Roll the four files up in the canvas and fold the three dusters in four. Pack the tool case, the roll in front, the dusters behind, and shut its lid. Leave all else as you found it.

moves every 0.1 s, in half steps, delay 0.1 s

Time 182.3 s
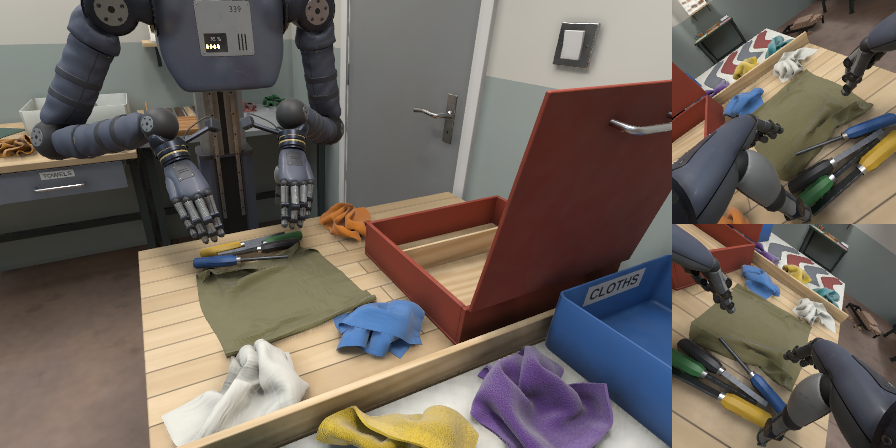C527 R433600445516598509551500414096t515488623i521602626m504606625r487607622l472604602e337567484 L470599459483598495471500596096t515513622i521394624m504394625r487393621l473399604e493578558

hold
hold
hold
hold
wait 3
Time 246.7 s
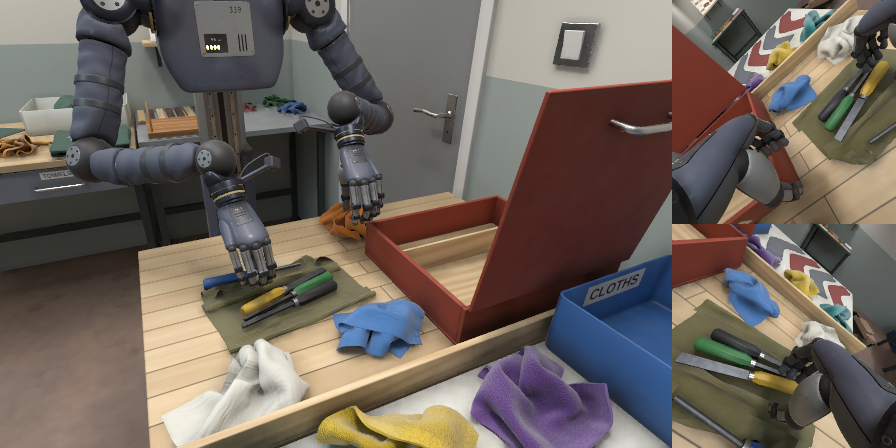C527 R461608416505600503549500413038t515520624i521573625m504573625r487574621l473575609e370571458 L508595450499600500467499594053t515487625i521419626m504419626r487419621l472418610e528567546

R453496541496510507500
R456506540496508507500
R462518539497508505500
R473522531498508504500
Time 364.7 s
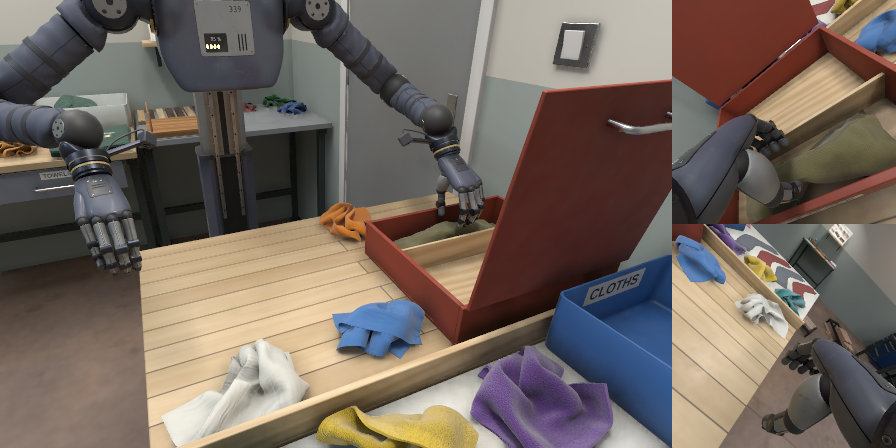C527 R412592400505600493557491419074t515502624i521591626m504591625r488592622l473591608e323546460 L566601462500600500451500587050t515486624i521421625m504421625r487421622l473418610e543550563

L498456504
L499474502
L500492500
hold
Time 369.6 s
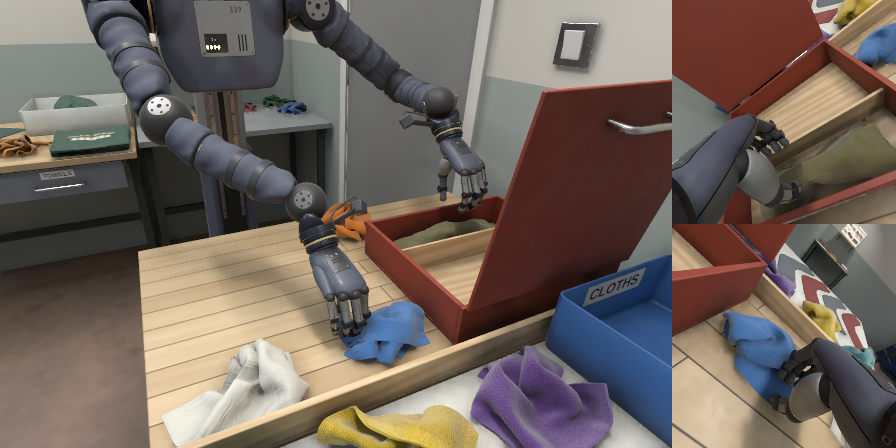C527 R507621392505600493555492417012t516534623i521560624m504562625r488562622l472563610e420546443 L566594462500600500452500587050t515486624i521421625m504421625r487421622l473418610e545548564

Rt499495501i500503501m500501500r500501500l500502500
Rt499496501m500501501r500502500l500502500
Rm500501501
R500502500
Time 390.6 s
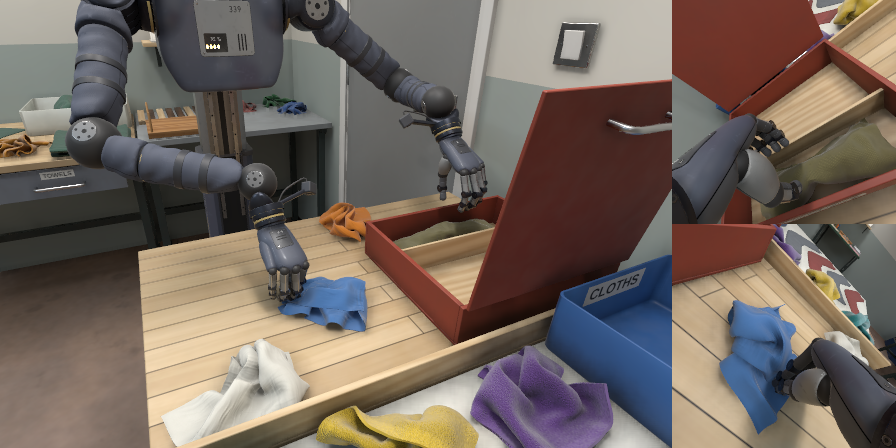C527 R480620414498600502558503419000t514548624i521552626m503548625r487549622l472551610e387555437 L566593462500600500452500587050t515486624i521421625m504421625r487421622l473418610e545548564

R499472515500470500500t502474501i501523500m500528500r499529501l500525500
R500476513500468500500i501520500m499525502r500521500
R502488510501468498500t500480500i499515499m500513500r501510499l501510499
R501496507501468498500l501506499
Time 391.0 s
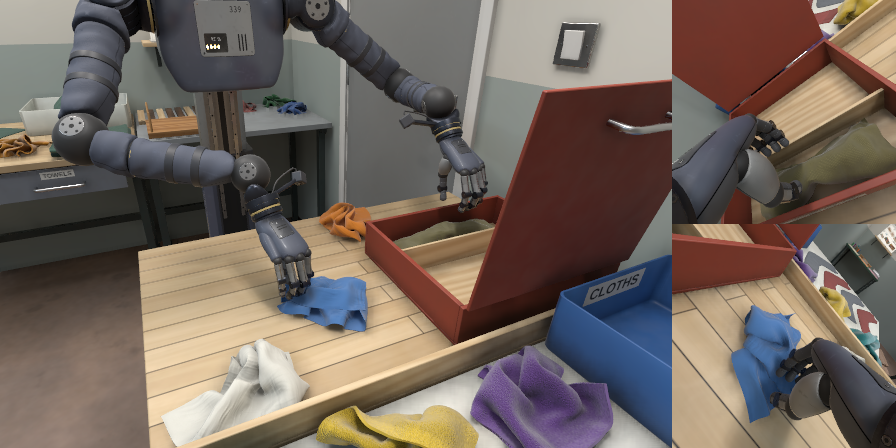C527 R480616416498600501575502434037t515523625i522574626m503576626r487576623l472575610e383552434 L566593462500600500452500587050t515486624i521421625m504421625r487421622l473418610e545548564

R501498507500468500500i499503499
R502498510500468500500
R502498510500468500500
R502498510500468500500l500501500e499474481
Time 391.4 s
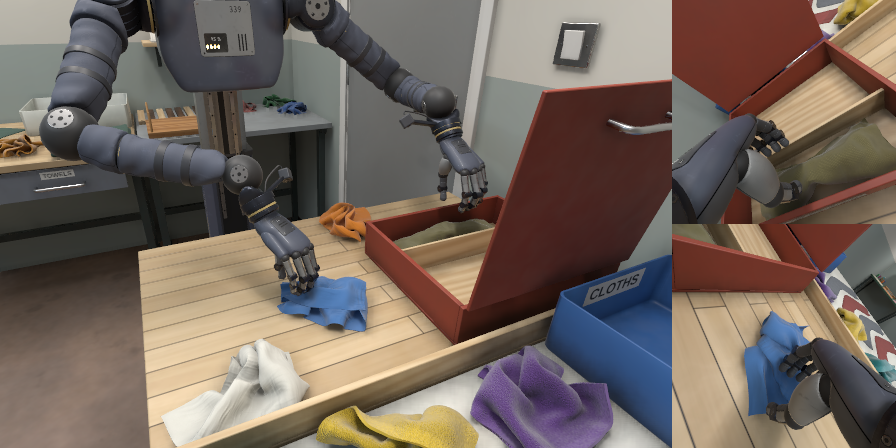C527 R480616418498600501588502452045t515517625i521577625m504577626r487577622l472579609e381548431 L566593462500600500452500587050t515486624i521421625m504421625r487421622l473418610e545548564

R502500510500470500500
R500500509502470501500
R500500509502468501500
R503500508500468500500
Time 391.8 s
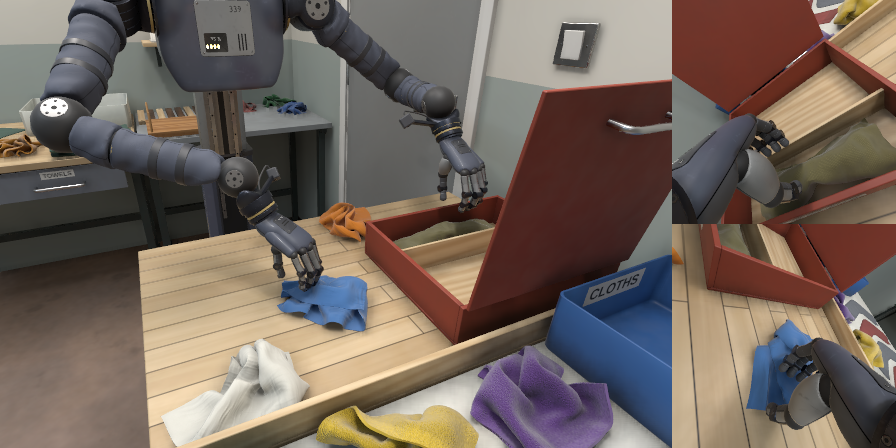C527 R480616420497600500596503473046t515517625i521577625m504578626r487577622l472580609e381543427 L566593462500600500452500587050t515486624i521421625m504421625r487421622l473418610e545548564

R502502510500468500500
R503504511500468500500
R503508511500468500500
R504514509501470498500
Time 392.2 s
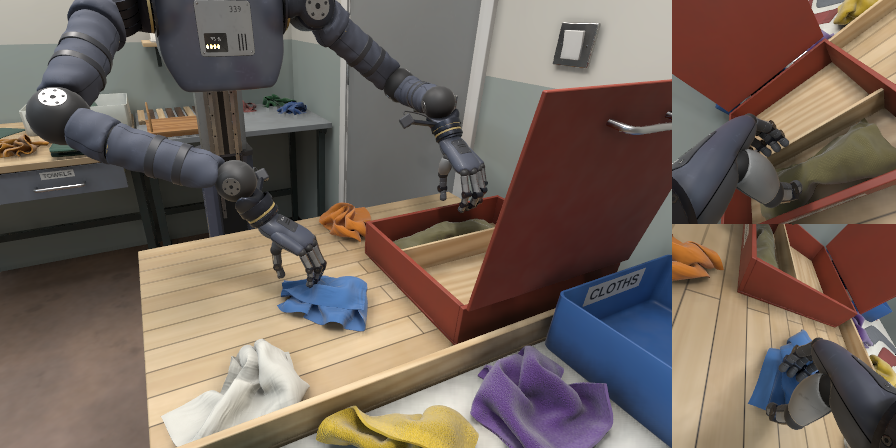C527 R481617422497600499600503500046t515516625i521577625m504577626r487577622l472580609e384539425 L566593462500600500452500587050t515486624i521421625m504421625r487421622l473418610e545548564

R505518507501474498500
R502520505500484500500
R499520502
R499512502
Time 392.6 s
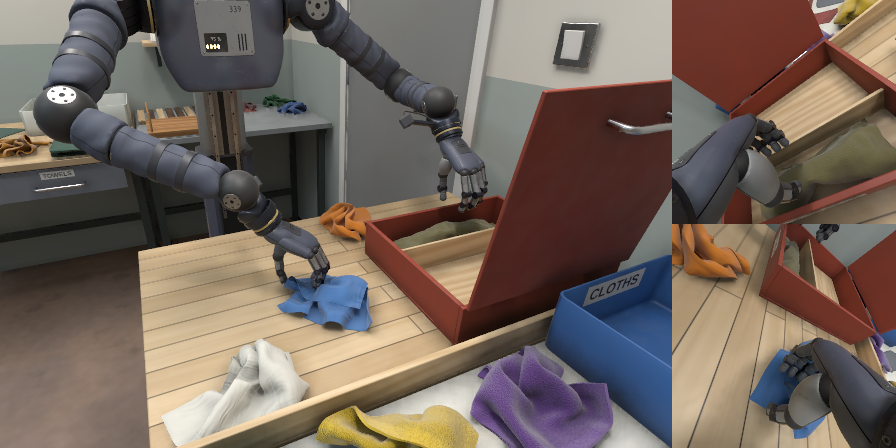C527 R482620423498600499599502513046t515516625i521577625m504577626r487577622l472580609e387540426 L566593462500600500452500587050t515486624i521421625m504421625r487421622l473418610e545548564

hold
Rm500501500
hold
Rt500501499i500499500m500499500l500499500
R499494502
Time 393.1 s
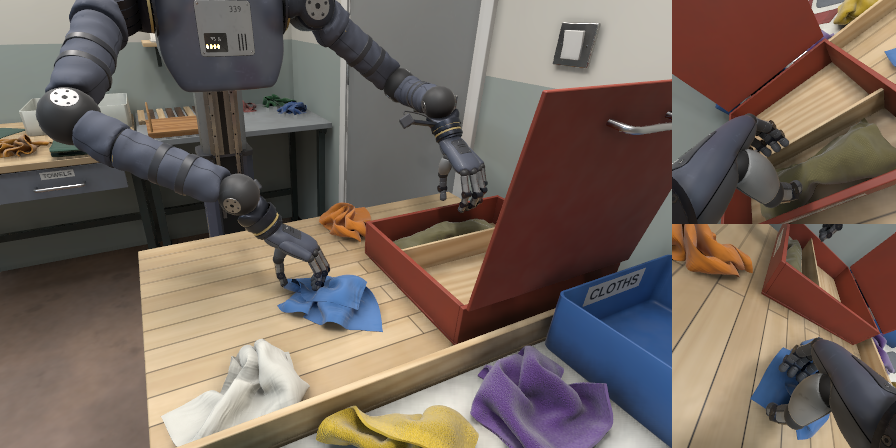C527 R482621424498600499599502513045t515517624i521577625m504577625r487577622l472580609e387540426 L566593462500600500452500587050t515486624i521421625m504421625r487421622l473418610e545548564

R499484502502502501500
R503484508498508499500e495490493
R507490517493516496500e493498496
R509498521493518496500
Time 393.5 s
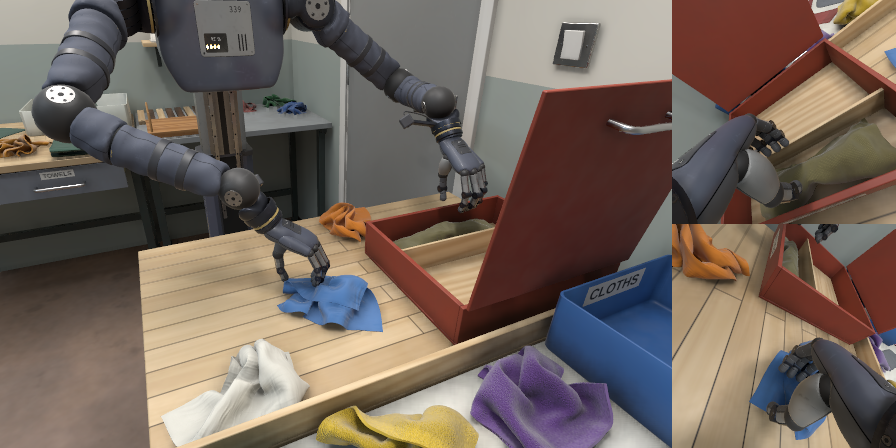C527 R483618426499600497600501505043t515518624i521576625m504576625r487577622l472579609e385539425 L566593462500600500452500587050t515486624i521421625m504421625r487421622l473418610e545548564

R509506518496518498500
R506514510498512499500
R501518503
R500512500
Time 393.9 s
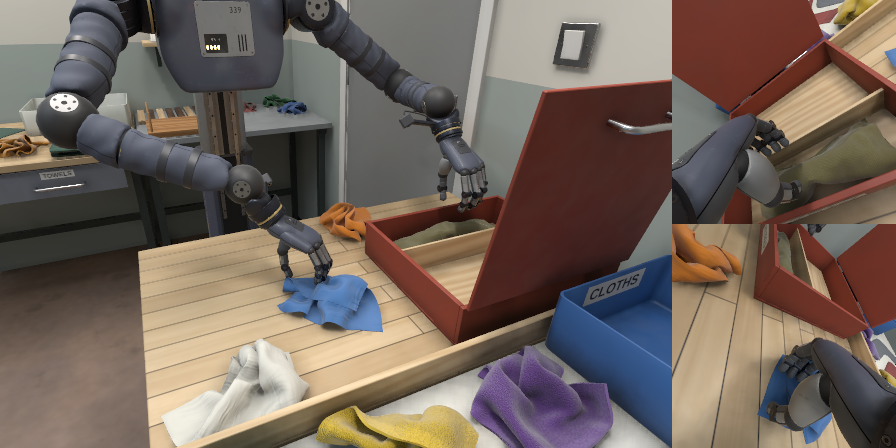C527 R484621428500600496600500498043t515518624i521576625m504576625r487577622l472579609e385543428 L566593462500600500452500587050t515486624i521421625m504421625r487421622l473418610e545548564

hold
Rm500501500
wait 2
R498504499m500501501
R498506499499500497500
hold
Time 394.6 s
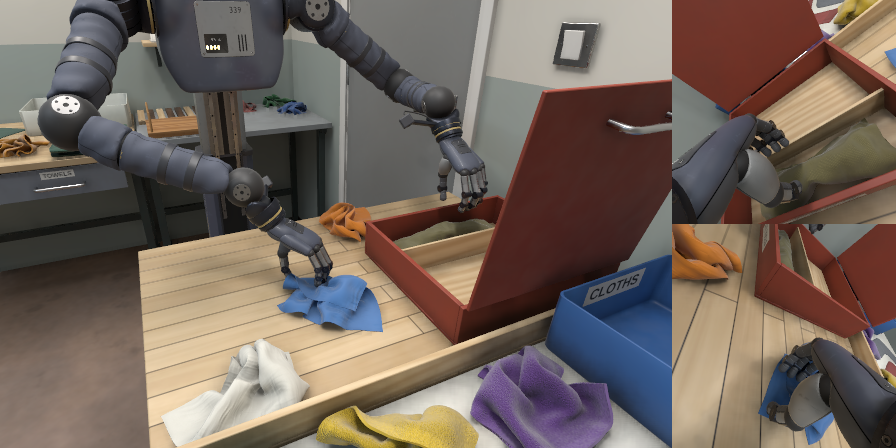C527 R484621428500600495600500498043t515518624i521576625m504576625r487577622l472579609e385544428 L566593462500600500452500587050t515486624i521421625m504421625r487421622l473418610e545548564

R498508499
Rm500502501
hold
R498510499
Rt500500501m501503502r500499500
hold
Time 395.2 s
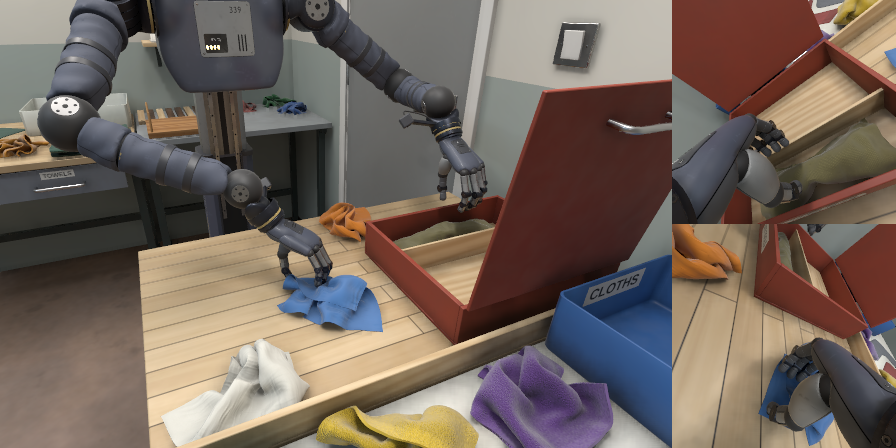C527 R484621428502600495600498498043t515517624i521576625m504575625r487577622l472579609e385544428 L565593463500600500452500587050t515486624i521421625m504421625r487421622l473418610e545548564

hold
R497510501m500504502
Rt499500500
Rm500505502
R497512501501500498500
R497512501501500494500
R496512500m500505502
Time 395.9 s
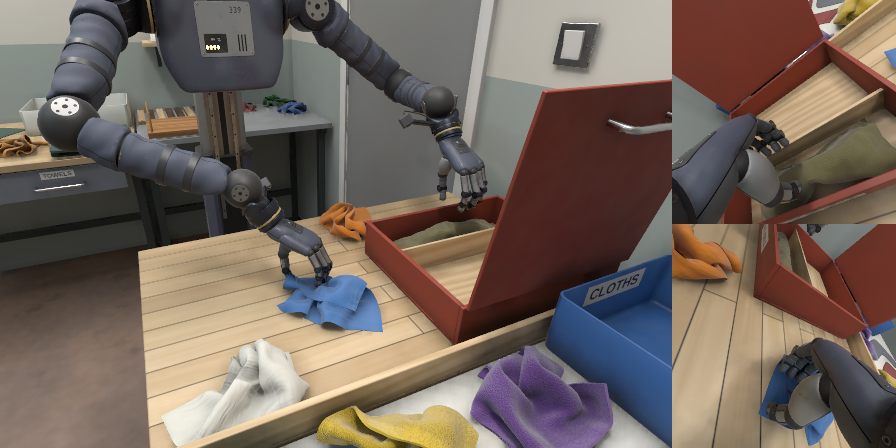C527 R484621428503600495600497498044t515517625i521576625m504576626r487576622l472579609e384545429 L565593463500600500452500587050t515486624i521421625m504421625r487421622l473418610e545548564

hold
R498512499
Rm500503500
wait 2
Rt500505500i500496500m500495500r500494500l500495500
R501510498
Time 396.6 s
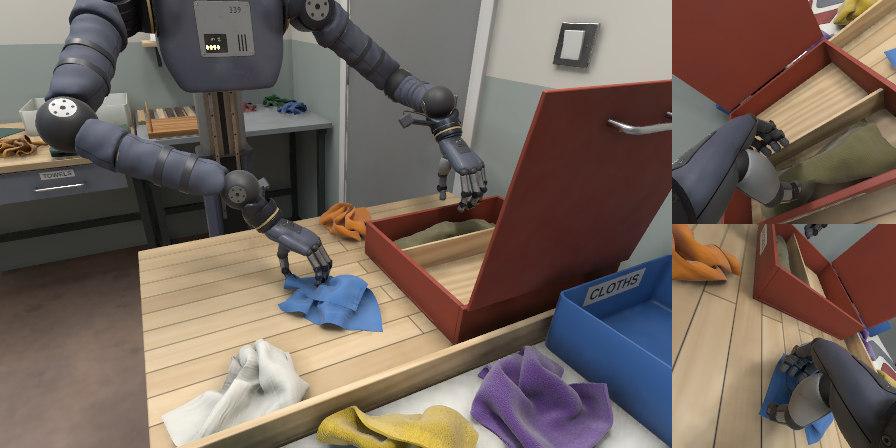C527 R484621428504600495600496498044t515517625i521575625m504577626r487575622l472578609e384545429 L565593463500600500452500587050t515486624i521421625m504421625r487421622l473418610e545548564

R503510499i500496500m500494500r500494500l500495500
R504510500t501505500i500496501m500494500r500494500l500495500
R504510500t501505500i500496500m500494500r500494500l500495500
R505510498t501505500i500495500m500495500r500494500l500495500
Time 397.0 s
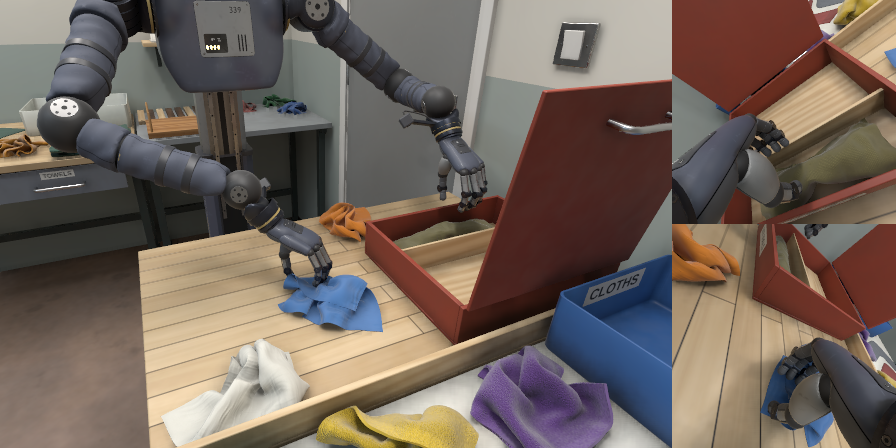C527 R485621428504600495600496498036t514520625i521571626m504571626r487568622l472572609e385545429 L566593463500600500452500587050t515486624i521421625m504421625r487421622l473418610e545548564

Rt501506500i500494500m500495500r500494500l500495500
R503512499t501506500i500495500m500495500r500494500l500495500
R504512500t501506500i500495500m500495500r500494500l501495500
R505512498t501507500i500494500m500495500r500494500l501494500
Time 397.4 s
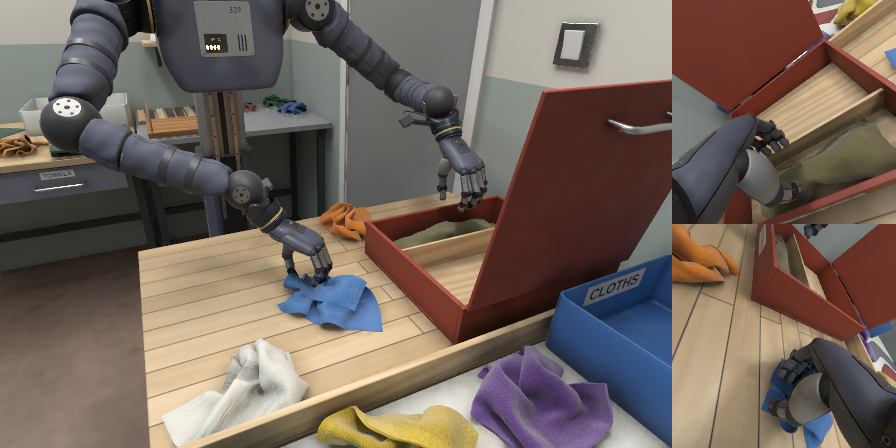C527 R486621428504600495600496498026t514524625i521564626m504565625r487561622l472566609e386545429 L565593463500600500452500587050t515486624i521421625m504421625r487421622l473418610e545548564

R505512498t501507500i500495500m500495500r500494500l500495500
Rt501507499i500494500m500495500r500494499l500495500
R502510501t501508499i500494499m500495500r500494499l500495500
R500510500t501507499i500494499m500496500r500494500l500495500
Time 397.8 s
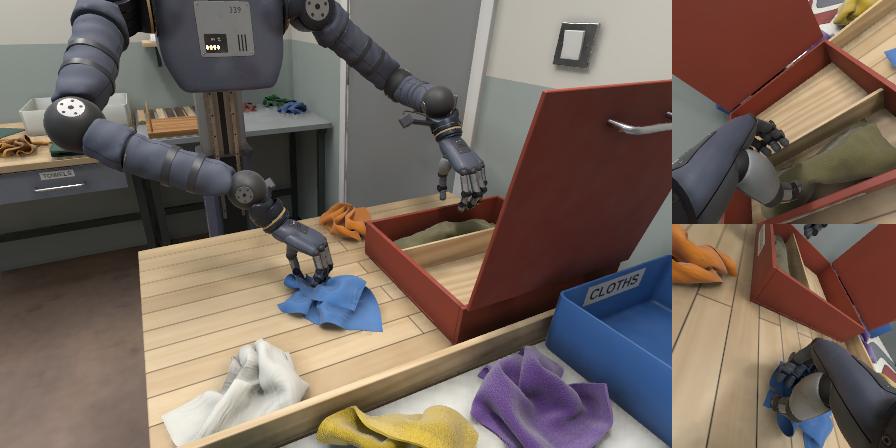C527 R487621427504600495600496498014t514529625i521558626m504558625r487554622l472560609e387545429 L566593463500600500452500587050t515486624i521421625m504421625r487421622l473418610e545548564

Ri500494500m500496501r500495500l500495500
R498512499t501505500m500496500r500495500l500495500
Rt500505500i500495500m500496500l500495500
Rt500505500i500495499m500501500l500495500
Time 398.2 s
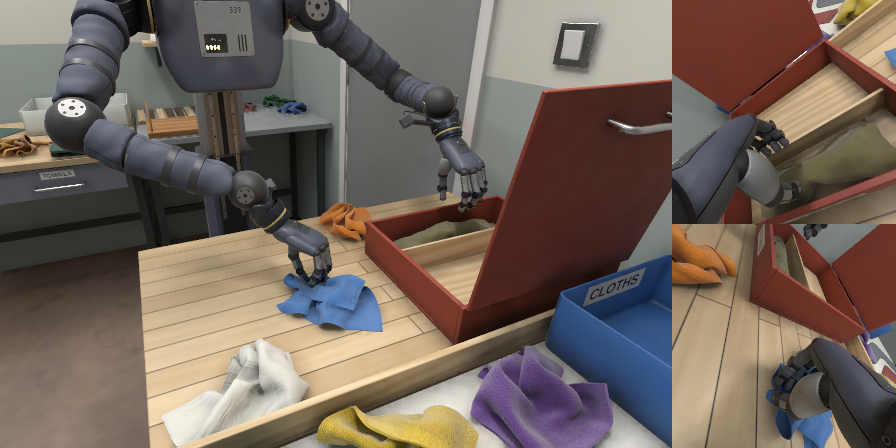C527 R488621428505600495600495498002t515535625i521551626m504553625r487547622l472553609e387545429 L566593463500600500452500587050t515486624i521421625m504421625r487421622l473418610e545548564

Rt500506500
R496514498t501508498i500496499m500499500
Rt502521492i499489495m500494498
Rt504533483i498481491m500490496
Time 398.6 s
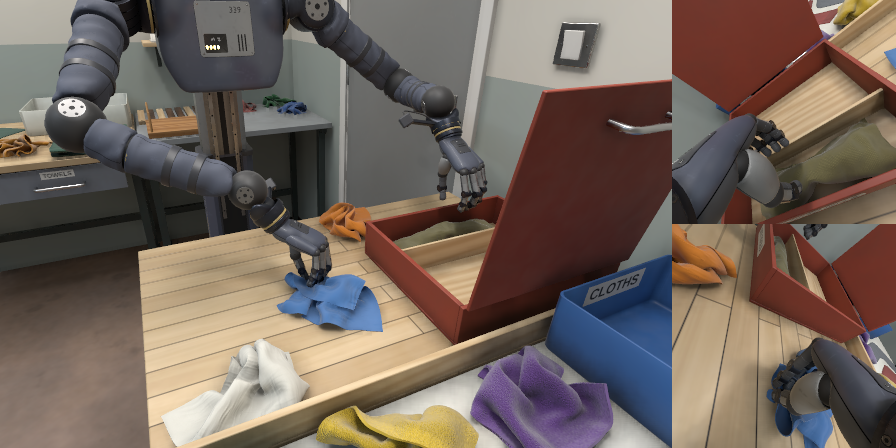C527 R487621428505600495600495498000t515537625i522550626m504552624r487547622l472549609e387545429 L565593463500600500452500587050t515486624i521421625m504421625r487421622l473418610e545548564

Rt505537481i497479490m501490496
Rt505535481
hold
Ri497479489
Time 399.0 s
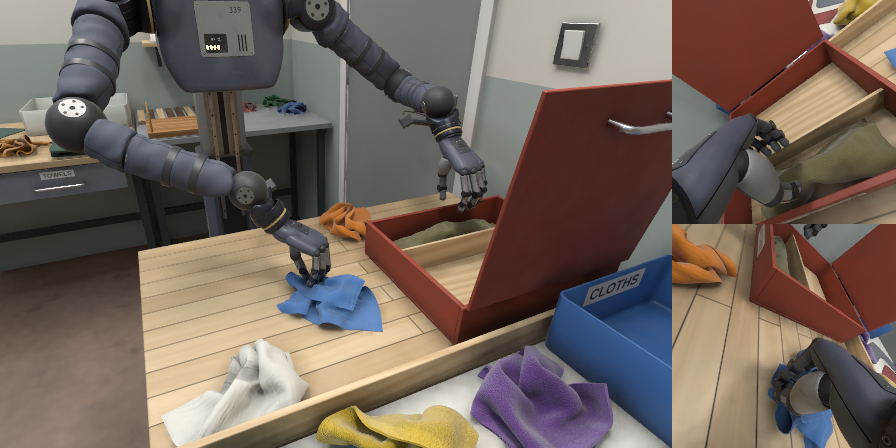C527 R487621427505600495600495498000t515539624i521549625m505551624r487546622l472549609e387545429 L565593463500600500452500587050t515486624i521421625m504421625r487421622l473418610e545548564

hold
R496508500t505536481 L496496498498500504500t500503500i500497500m500497500r500497500l499497500
R493498501 L489490499495502509500e505488507
R491486500502502501500 L480480499492502516500
R491468500503504499500 L470470500487504525500
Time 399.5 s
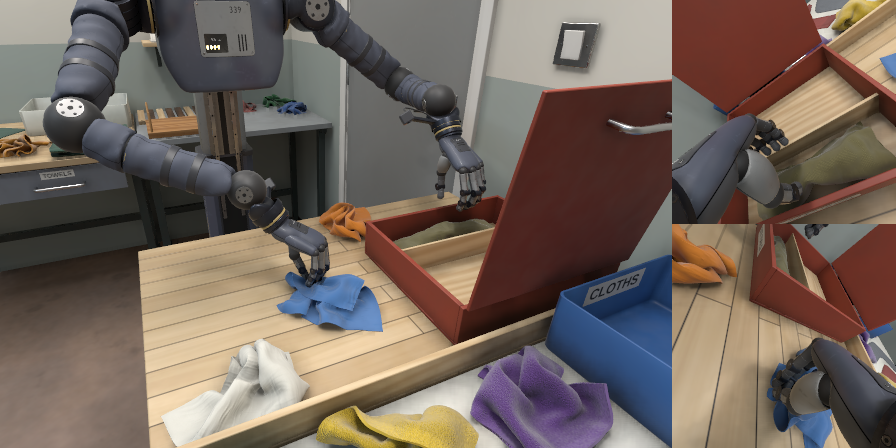C527 R486620427504600495600496497000t516539624i522549625m505552625r487546622l472549609e386544429 L563591462494600497452500588055t515488624i521418625m504418625r487418622l472415610e546546565

R490456497503506499500i496479490 L463468501485504528500
R488452496503508499500 L463474501485504528500
R484450496501510498500 L465484497484502530500
R482446495501514498500m499490495 L469492495486502531500
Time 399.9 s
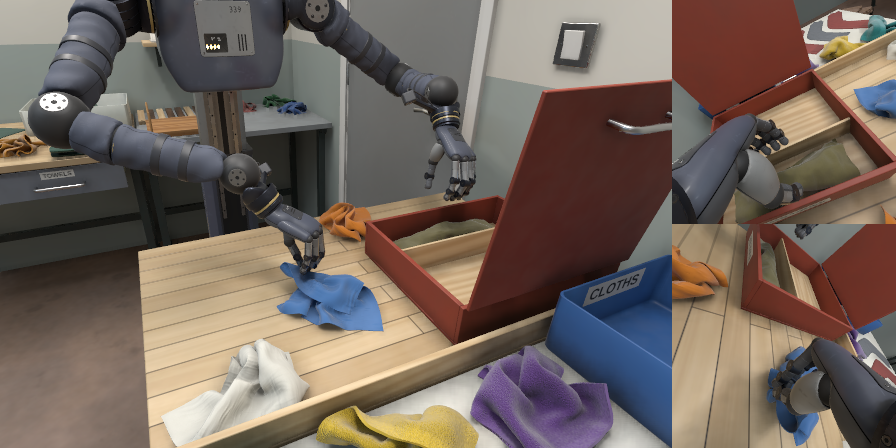C527 R484610427505600496599495491000t515539624i522549625m505552625r487546622l472549609e380542427 L555585462473595486455500589055t515488624i521418625m504418625r487418622l472415610e545545570

R479446493501516498500 L471496496486502531500
R477446492500518496500m500490495 L471500496486502531500
R476446494500518496500i496479489 L468502497486500531500
R476446494501518498500 L466504496486500531500
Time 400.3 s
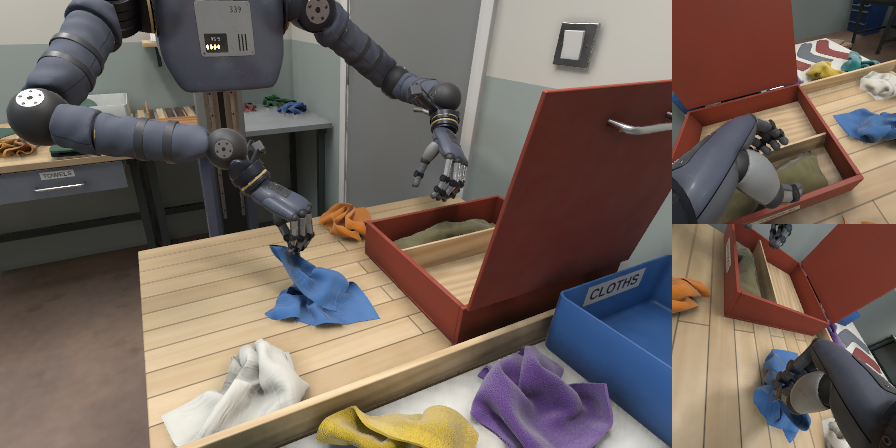C527 R478597425507600496597492477000t515541624i522549625m503551625r487546622l472549609e372540426 L546585460449583476456499590055t515488624i521418625m504418625r487418622l472415610e542548571

R476444494501518498500e474482493 L469504495485500528500
R479444493499518497500t505534482 L470504493485500528500
R479446493499516497500 L467504494486502531500
R478446495501516498500 L467504494486502531500
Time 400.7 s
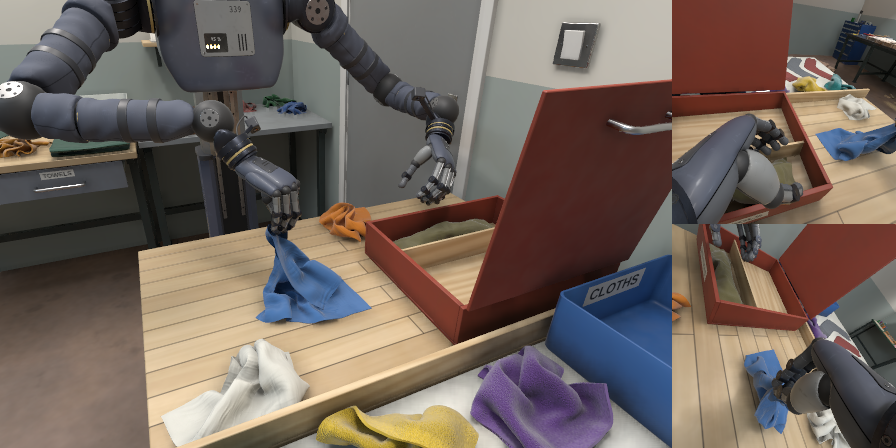C527 R474585424509599495593490465000t515542624i522549625m503552625r487546622l472549609e367537425 L539585458432566468457499590055t515488624i521418625m504418625r487418622l472415610e536554571

R476446494501518498500 L467504494484500530500
R476446494501518498500 L467504494485500528500
R477446492499518497500 L466506496487502529500
R479444493500518496500 L464504495486502531500
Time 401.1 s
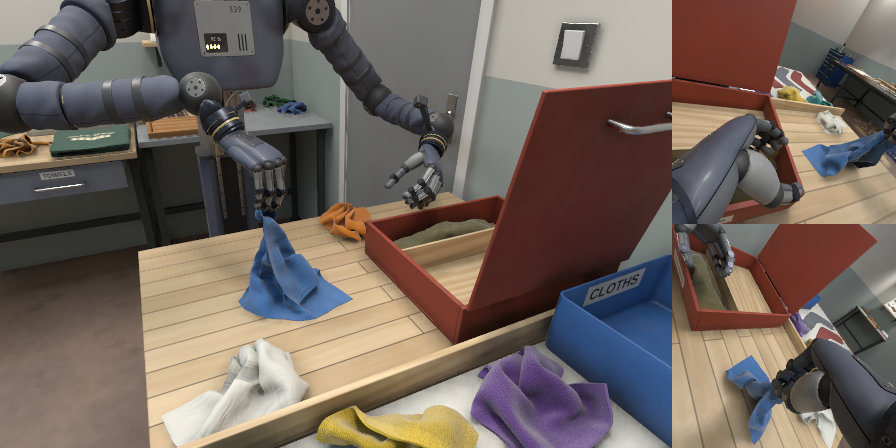C527 R469574422510599494588488454000t514544623i522547625m503553626r487546622l472549609e363534425 L532585457421549463457500590055t515488624i521418625m504418625r487418622l472415610e528561570

R479444493500518496500 L465506493486500531500
R478444495501516498500e489474490 L465506493487500529500
R478442495500516500500 L473504495488502523500
R479434493498520499500 L488502498
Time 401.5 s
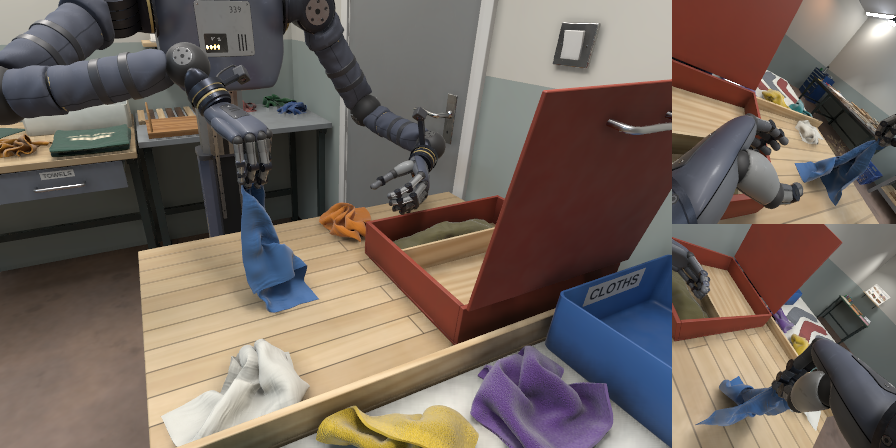C527 R464562421511599492581486443000t513545623i522547624m503554626r487546622l472549609e360530423 L525585455413527459458500591055t515488624i521418625m504418625r487418622l472415610e520568567

R480430494499520497500t506529483
R481428497499520497500 L500500500502500501500
R480428496498520499500
R481428497498520499500
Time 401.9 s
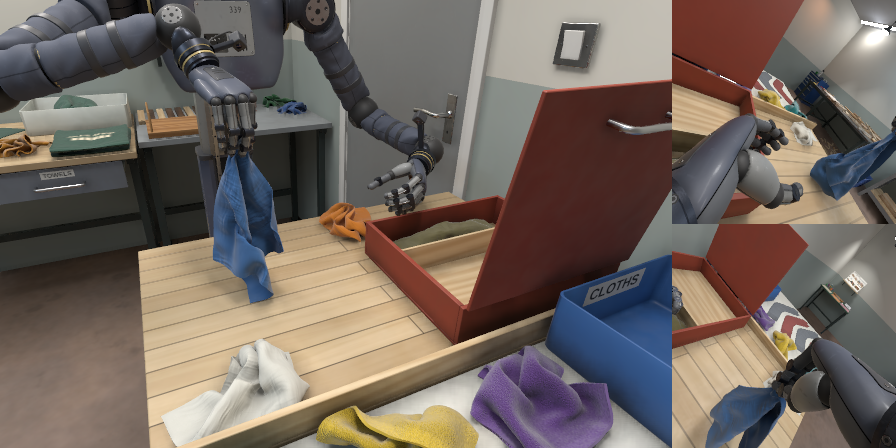C527 R460547420512599490571484431000t513545622i522547624m503554626r487546622l472549609e361524421 L524585455412526459458500591055t515488624i521418625m504418625r487418622l472415610e519568567

R484434496498518499500e510464485
R488450498498514499500
R492470498
R496486498500502500500
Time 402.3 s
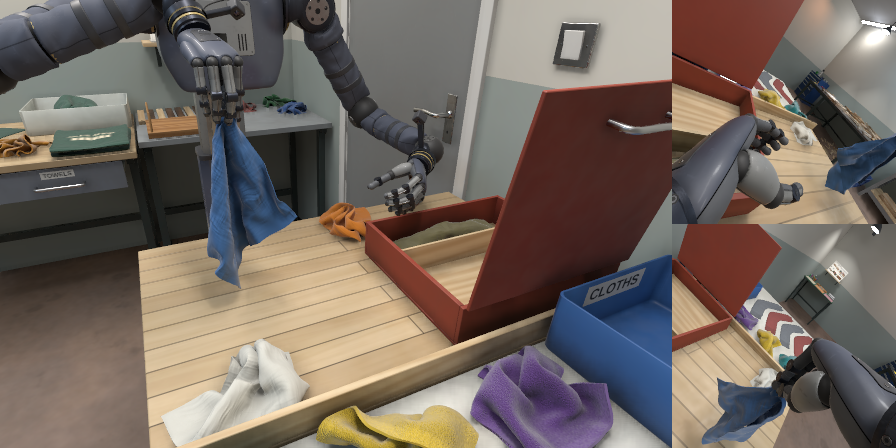C527 R457535419512599487564483425000t513545622i522547624m503554626r487546622l472549609e363518418 L524585455412526459458500591055t515488624i521418625m504418625r487418622l472415610e519568567

hold
hold
hold
hold
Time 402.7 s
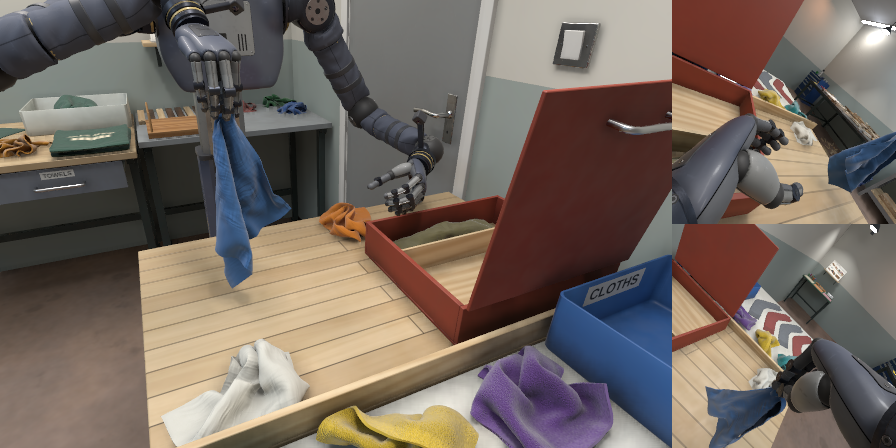C527 R457535419512599487563483425000t513545622i522547624m503554626r487546622l472549609e363518418 L524585455412526459458500591055t515488624i521418625m504418625r487418622l472415610e519568567

hold
hold
hold
hold
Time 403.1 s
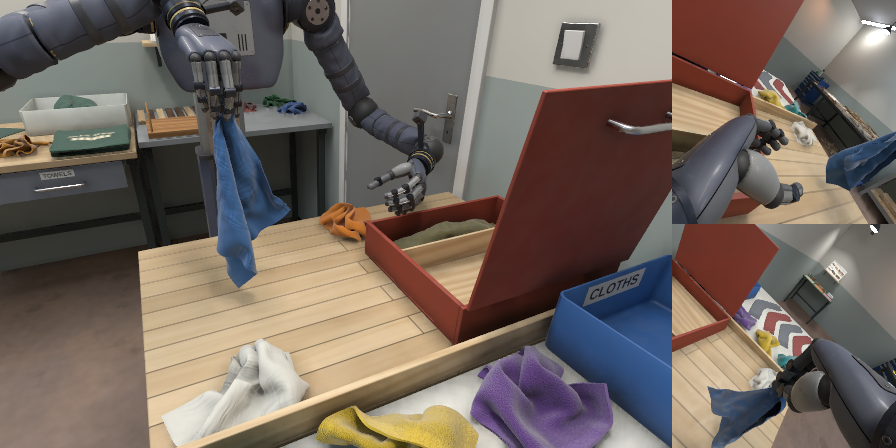C527 R457535419512599487563483425000t513545622i522547624m503554626r487546622l472549609e363518418 L524585455412526459458500591055t515488624i521418625m504418625r487418622l472415610e519568567

hold
hold
hold
hold
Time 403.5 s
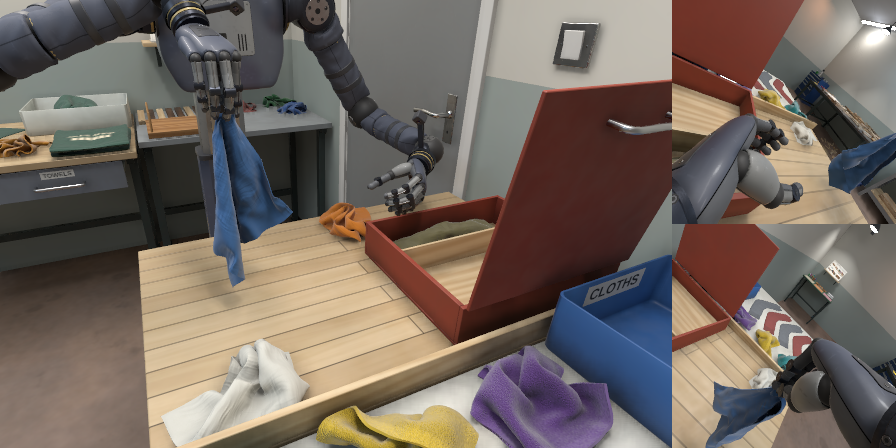C527 R457535419512599487563483425000t513545622i522547624m503554626r487546622l472549609e363518418 L524585455412526459458500591055t515488624i521418625m504418625r487418622l472415610e519568567

hold
hold
hold
hold
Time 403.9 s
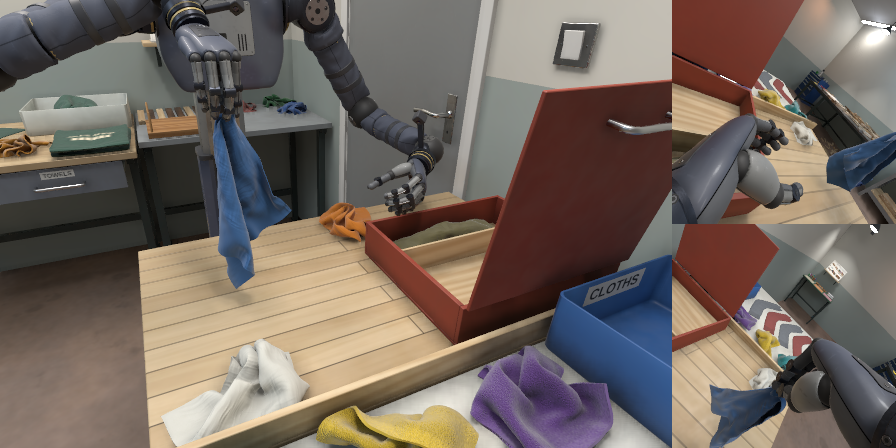C527 R457535419512599487563483425000t513545622i522547624m503554626r487546622l472549609e363518418 L524585455412526459458500591055t515488624i521418625m504418625r487418622l472415610e519568567

hold
hold
hold
hold
